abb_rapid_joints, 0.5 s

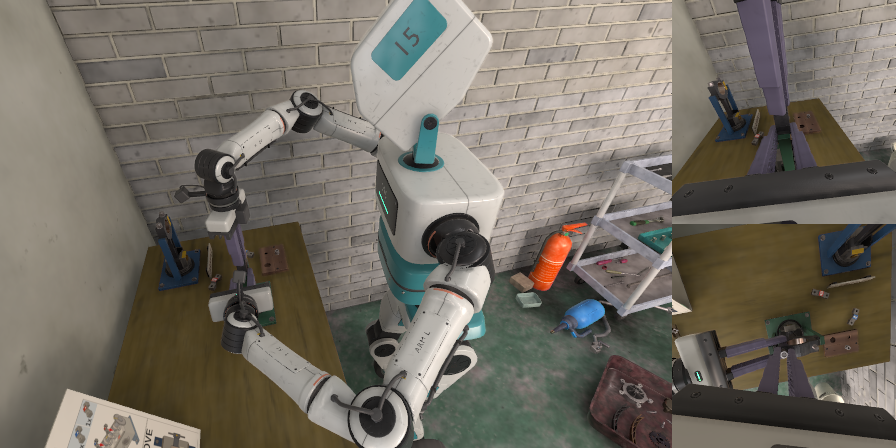R joints 119 -3 -114 60 -54 86 66, 510 22 1072, 1 -4 -100, -19 -98 4, 13. L joints 68 49 -78 96 -43 40 -70, 510 26 1014, 13 -93 -35, -99 -14 0, 23. Torso joints 382. Base. Camera 329 669 1648, -8 -79 -61, -99 11 -2
T_ROB_R: MoveAbsJ [118.9,-3.2,-114.5,60.5,-53.8,85.8,66.1], vmax, fine, tool0;
T_ROB_R: g_MoveTo 12.9;
T_ROB_L: MoveAbsJ [67.6,49.4,-77.8,95.8,-43.0,39.5,-69.5], vmax, fine, tool0;
T_ROB_L: g_MoveTo 23.2;
Set_torso [382.1];
Set_base [0.0,0.0,0.0];

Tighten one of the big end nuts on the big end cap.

T_ROB_R: MoveAbsJ [123.2,-6.2,-123.5,59.6,-44.2,82.4,122.8], vmax, fine, tool0;
T_ROB_R: g_MoveTo 0.0;
T_ROB_L: MoveAbsJ [67.7,49.3,-77.9,95.7,-43.0,39.6,-69.3], vmax, fine, tool0;
T_ROB_L: g_MoveTo 0.0;
Set_base [0.1,0.0,0.0];
